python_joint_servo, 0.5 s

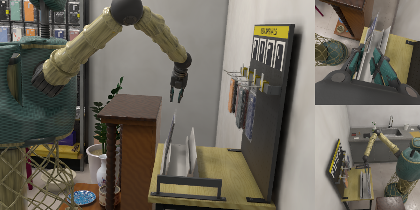R joints 143 40 31 113 -33 -42 140, 691 -153 358, 7 47 -88, 93 -34 -10, 26. Torso joints 740. Base. Camera 96 -1779 717, 28 93 -23, 96 -28 5
arm.servo_j([2.493, 0.701, 0.548, 1.975, -0.579, -0.724, 2.447])
arm.gripper.move(0.026)
torso.move(0.740)
base.move(0.000, 0.000, 0.000)

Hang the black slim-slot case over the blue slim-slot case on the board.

arm.servo_j([2.477, 0.724, 0.508, 2.083, -0.611, -0.597, 2.460])
